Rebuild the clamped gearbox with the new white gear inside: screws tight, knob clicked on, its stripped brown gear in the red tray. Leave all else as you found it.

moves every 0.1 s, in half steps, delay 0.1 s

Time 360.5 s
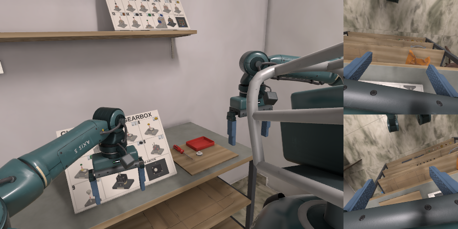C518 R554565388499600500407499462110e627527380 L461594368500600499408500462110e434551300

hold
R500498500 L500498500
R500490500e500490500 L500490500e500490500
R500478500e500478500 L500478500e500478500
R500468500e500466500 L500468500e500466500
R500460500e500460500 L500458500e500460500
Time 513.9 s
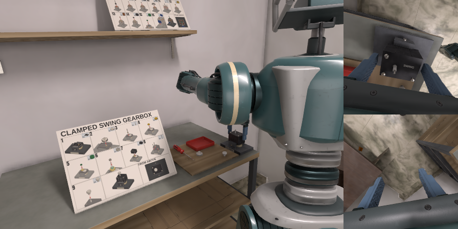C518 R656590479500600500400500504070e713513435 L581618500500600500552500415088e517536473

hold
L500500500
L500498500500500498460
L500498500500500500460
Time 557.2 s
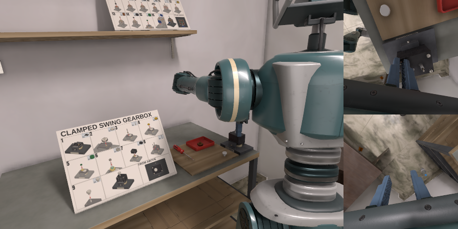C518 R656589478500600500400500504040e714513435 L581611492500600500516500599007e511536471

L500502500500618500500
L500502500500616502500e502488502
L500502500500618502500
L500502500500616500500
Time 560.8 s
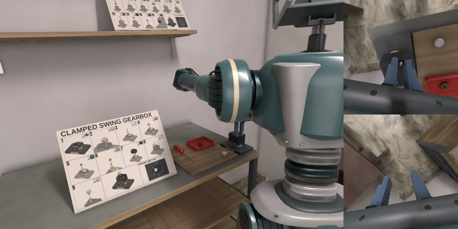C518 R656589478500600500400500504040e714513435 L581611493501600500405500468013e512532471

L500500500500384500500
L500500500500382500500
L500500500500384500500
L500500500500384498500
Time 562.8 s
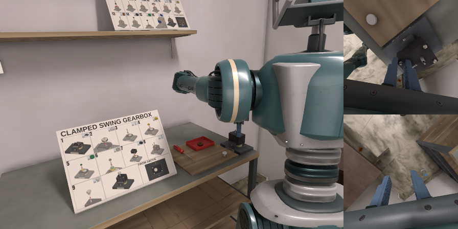C518 R656589478500600500400500504040e714513435 L581611492500600500515500599013e511535471

L500500500500472500500
L500500500
hold
hold
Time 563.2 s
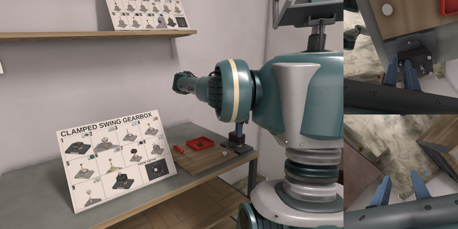C518 R656589478500600500400500504040e714513435 L581611492500600500493500600013e511536471

hold
L500500500500548500494
L500500500500596500500
L500500500500616500500
L500500500500614500497
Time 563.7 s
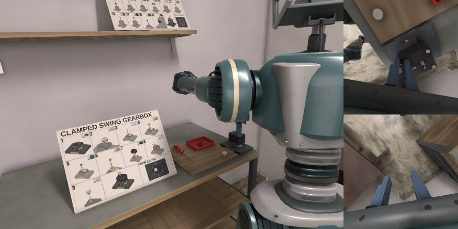C518 R656589478500600500400500504040e714513435 L581611492500600500527500596007e511536471

L500500500500616500500e504492502
L500500500500618502500
L500500500502618502500
L500500500500618500500
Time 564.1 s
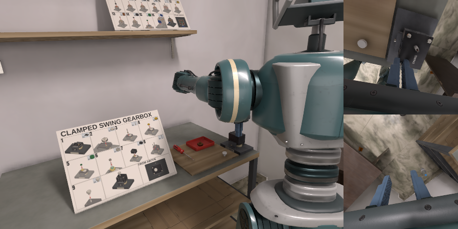C518 R656589478500600500400500504040e714513435 L581611492500600500594500535006e512534471

L500500500500618500500
L500500500500616500500
L500500500500616500500e504492502
L500500500500618500500
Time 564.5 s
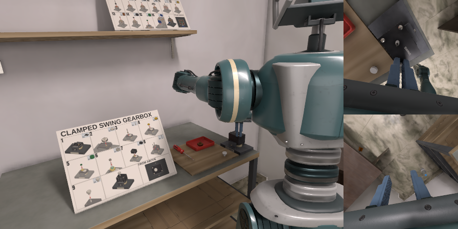C518 R656589478500600500400500504040e714513435 L581611492500600499588499453006e512534471

L500500500502618500500
L500500500502618500500
L500500500500616500500
L500500500500616502500
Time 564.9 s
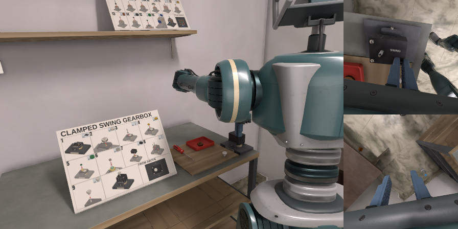C518 R656589478500600500400500504040e714513435 L581611492500600500522500403006e512533471

L500500500500616502500e504492502
L500500500500618500500
L500500500500618500500
L500500500500616500500
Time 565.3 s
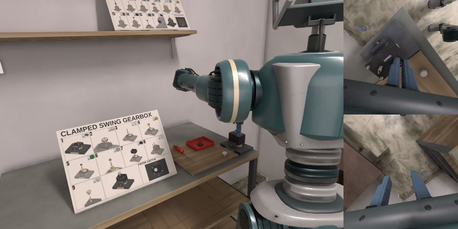C518 R656589478500600500400500504040e714513435 L581611493500600500450500413006e512532471

L500500500500616500500
L500500500500616500500
L500500500502618502500e504492502
L500500500502616502500
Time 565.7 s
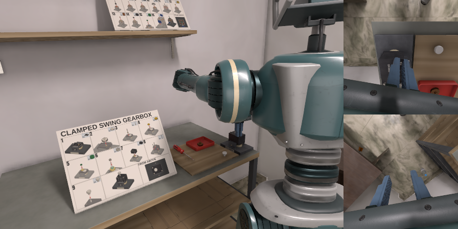C518 R656589478500600500400500504040e714513435 L581611493501600499402500480006e512533471

L500500500500616500500
L500500500500616500500
L500500500500618502500
L500500500500610502500
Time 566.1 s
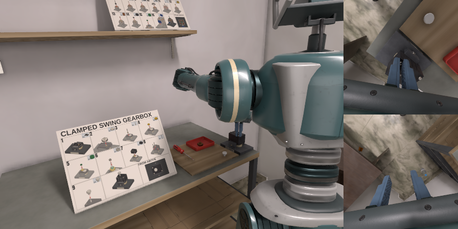C518 R656589478500600500400500504040e714513435 L581611493501600500427500568006e512532471

L500500500500570500500
L500500500500518500507
L500500500500458500500e502496502
L500500500500410500500
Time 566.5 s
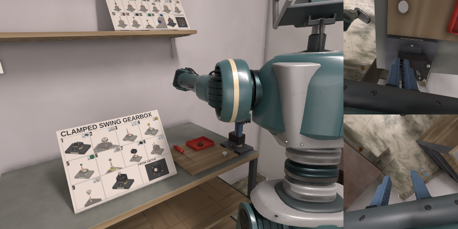C518 R656589478500600500400500504040e714513435 L581611492500600500459500591008e512532471

L500500500500386500500
L500500500500384500500
L500500500500382498500e498498502
L500500500500384498500
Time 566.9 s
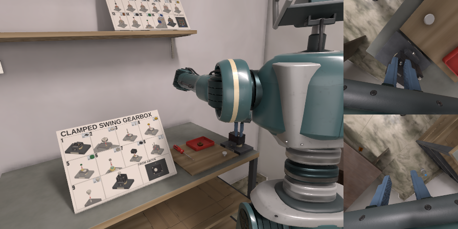C518 R656589478500600500400500504040e714513435 L581611492500600500405500531013e513532471

L500500500500384500500
L500500500500382500500
L500500500500384500500
L500500500500384498500
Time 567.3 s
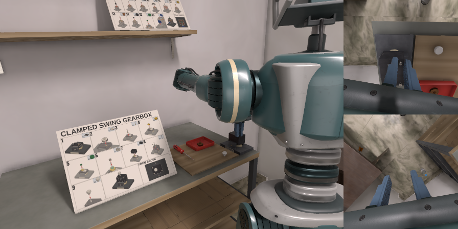C518 R656589478500600500400500504040e714513435 L581611492500600500409500458013e513532471

L500500500500384498500e500500500
L500500500500384500500
L500500500500384500500
L500502498500384500500
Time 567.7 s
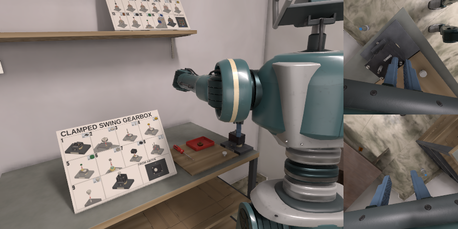C518 R656589478500600500400500504040e714513435 L581611493500600500481500402013e512533471

L500500500500382498500e500500500
L500500500500382498500
L500500500500384500500
L500500500500384500500
